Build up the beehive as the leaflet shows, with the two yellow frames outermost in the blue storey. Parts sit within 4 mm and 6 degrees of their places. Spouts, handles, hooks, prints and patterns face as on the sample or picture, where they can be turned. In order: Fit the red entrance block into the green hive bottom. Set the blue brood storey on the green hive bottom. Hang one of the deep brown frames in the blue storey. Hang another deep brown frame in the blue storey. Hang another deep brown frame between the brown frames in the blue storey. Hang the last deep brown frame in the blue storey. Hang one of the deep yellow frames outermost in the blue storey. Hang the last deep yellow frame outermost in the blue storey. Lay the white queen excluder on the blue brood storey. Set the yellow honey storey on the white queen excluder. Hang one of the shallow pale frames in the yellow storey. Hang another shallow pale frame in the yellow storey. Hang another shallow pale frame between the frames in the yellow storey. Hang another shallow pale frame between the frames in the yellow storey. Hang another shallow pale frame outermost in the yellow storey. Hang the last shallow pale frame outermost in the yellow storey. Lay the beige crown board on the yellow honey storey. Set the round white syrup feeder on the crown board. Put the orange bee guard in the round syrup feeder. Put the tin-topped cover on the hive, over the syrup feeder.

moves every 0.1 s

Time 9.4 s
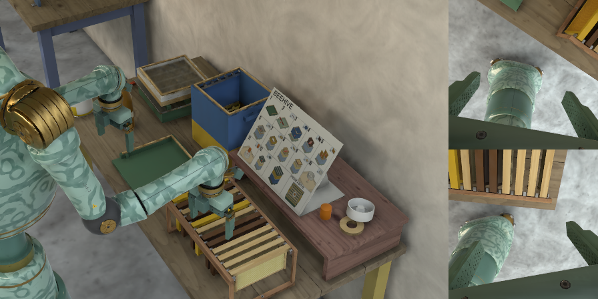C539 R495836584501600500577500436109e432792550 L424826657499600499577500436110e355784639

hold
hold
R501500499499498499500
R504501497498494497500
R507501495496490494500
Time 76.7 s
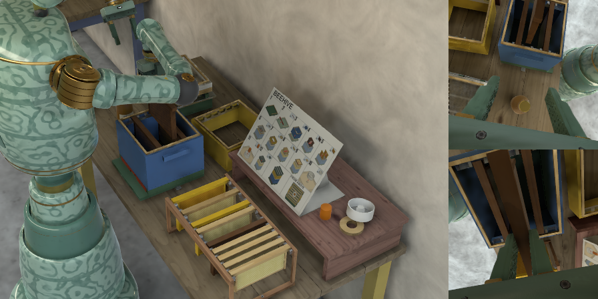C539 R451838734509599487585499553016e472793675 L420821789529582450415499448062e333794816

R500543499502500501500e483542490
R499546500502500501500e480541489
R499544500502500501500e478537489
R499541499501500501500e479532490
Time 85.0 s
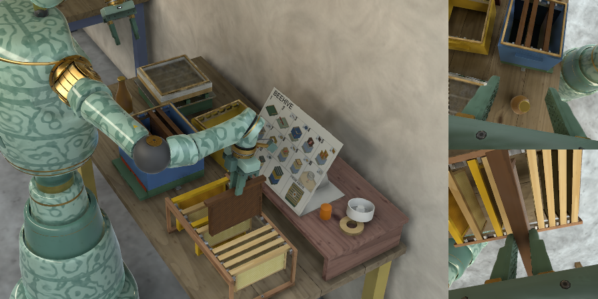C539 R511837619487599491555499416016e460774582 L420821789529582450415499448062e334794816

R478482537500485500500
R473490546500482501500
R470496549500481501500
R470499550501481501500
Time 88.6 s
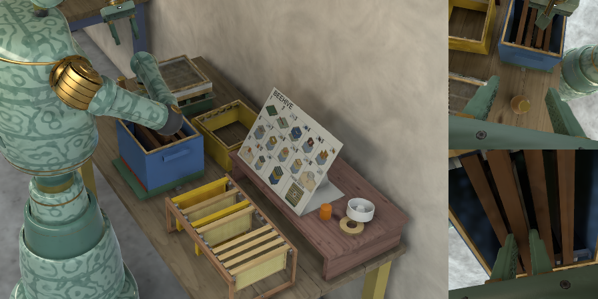C539 R445865729511598482585500552016e461814670 L420821789529582450415499448062e334794816

R499511501
R498507502
R498507502502500501500
R500510500503500502510
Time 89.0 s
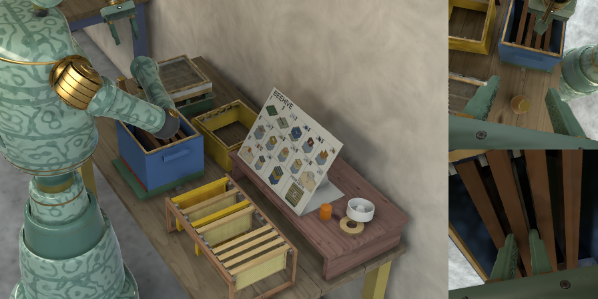C539 R445869730510598484585500552016e459817669 L420821789529582450415499448062e334794816

R501508499503500502504
R500503499
hold
hold
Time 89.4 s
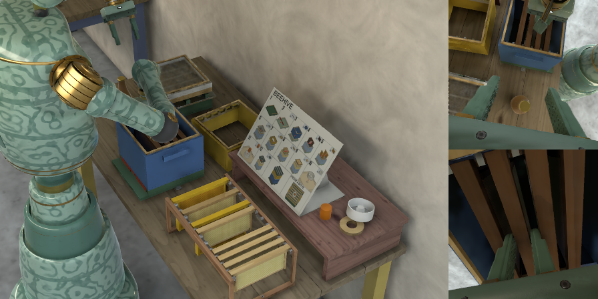C539 R445870730508599486585500552020e458819667 L420821789529582450415499448062e334794816

hold
hold
hold
hold
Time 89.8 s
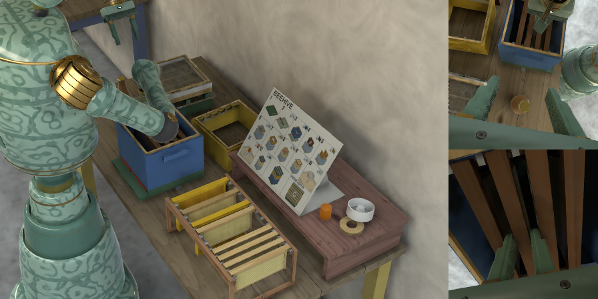C539 R445870730508599486585500552020e458819667 L420821789529582450415499448062e334794816

hold
hold
hold
hold
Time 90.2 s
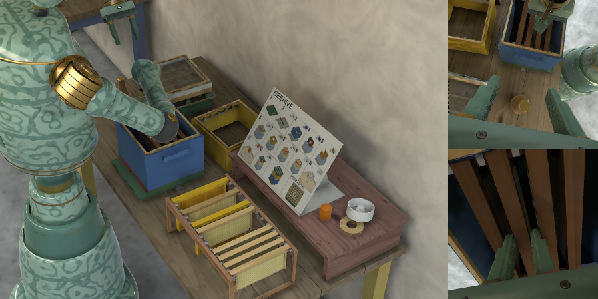C539 R445870730508599486585500552020e458819667 L420821789529582450415499448062e334794816

hold
hold
hold
hold
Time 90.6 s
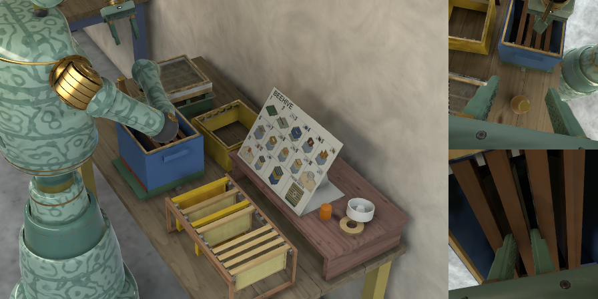C539 R445870730508599486585500552020e458819667 L420821789529582450415499448062e333794816

R500492499
R501483496500502500500
R506476488500508500500
R512474479500513500500
